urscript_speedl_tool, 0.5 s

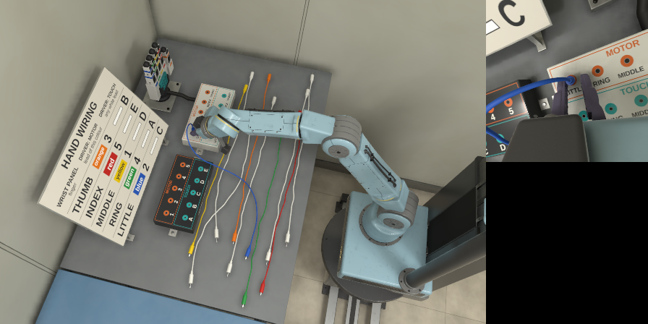R -141 1236 705, -60 76 25, 40 1 92, 19. Base. Camera 1296, 1 90 43, 100 -1 0

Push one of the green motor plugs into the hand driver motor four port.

speedl(in_tool([-0.015, -0.014, -0.106, 0.02, -0.19, 0.23]), a=5)
rq_move(186)
set_base([0.000, 0.000, 0.000])
